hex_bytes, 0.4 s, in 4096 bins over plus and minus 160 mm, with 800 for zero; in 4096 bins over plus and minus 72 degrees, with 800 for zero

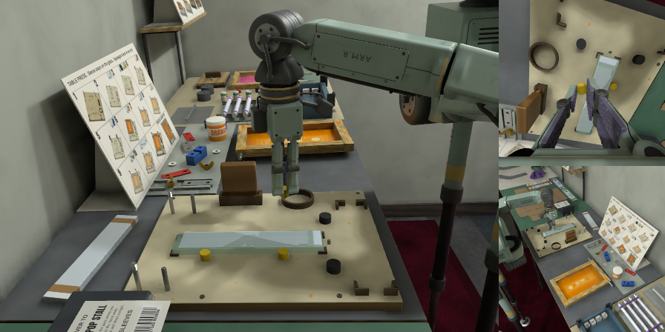R 34 339 660, -1 100 -1, 17 0 -99, 16. Base. Camera 454, -3 42 91, 100 7 0

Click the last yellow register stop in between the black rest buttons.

A8DABC9D48038057E1ECB800800800
